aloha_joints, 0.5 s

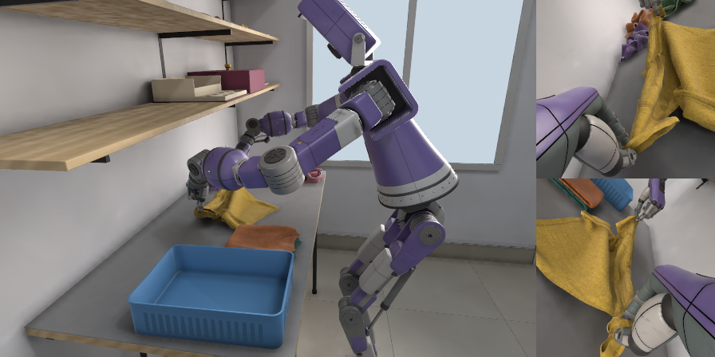R joints 77 48 -58 69 103 -57 -78, 583 -249 105, 22 2 -97, 22 97 7, 0, tips 15 39 123, 16 55 124, 7 45 63, -10 43 56. L joints 78 41 -62 78 81 -48 -35, 600 155 106, 14 0 -99, -53 84 -8, 0, tips 15 -39 123, 16 -55 124, 7 -45 63, -10 -43 56. Torso joints 452. Base. Camera 130 1168 569, 21 -93 -32, -98 -21 -3
[1.358, 0.714, -1.084, 1.361, 1.406, -0.838, -0.618, 0.00, 0.015, -0.039, 0.123, 0.016, -0.055, 0.124, 0.007, -0.045, 0.063, -0.010, -0.043, 0.056, 1.337, 0.839, -1.020, 1.207, 1.797, -1.001, -1.362, 0.00, 0.015, 0.039, 0.123, 0.016, 0.055, 0.124, 0.007, 0.045, 0.063, -0.010, 0.043, 0.056, 0.452, 0.000, 0.000, 0.000]

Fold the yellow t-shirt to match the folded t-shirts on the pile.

[1.359, 0.727, -1.087, 1.452, 1.343, -0.814, -0.581, 0.00, 0.017, -0.052, 0.118, 0.019, -0.041, 0.118, 0.007, -0.044, 0.063, -0.010, -0.042, 0.056, 1.273, 0.939, -0.943, 1.234, 1.846, -0.891, -1.421, 0.00, 0.016, 0.052, 0.118, 0.019, 0.043, 0.119, 0.007, 0.045, 0.063, -0.010, 0.042, 0.056, 0.452, 0.000, 0.000, 0.000]
